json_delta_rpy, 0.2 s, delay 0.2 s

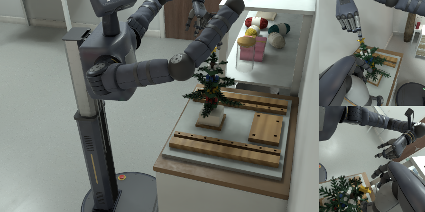R 473 44 432, -3 7 -100, -55 83 7, 41, tips 15 8 124, 15 86 125, 7 43 74, -10 40 66, -21 39 60. L 358 220 402, -34 -25 -91, -59 81 0, 42, tips 15 -8 124, 15 -85 126, 6 -43 74, -10 -41 66, -22 -40 60. Base. Camera 559 -1404 1100, -19 81 -56, 98 19 -5

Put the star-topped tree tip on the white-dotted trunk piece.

{"right": {"position": {"x": 10.6, "y": -46.2, "z": -1.0}, "grip": 0.42}}
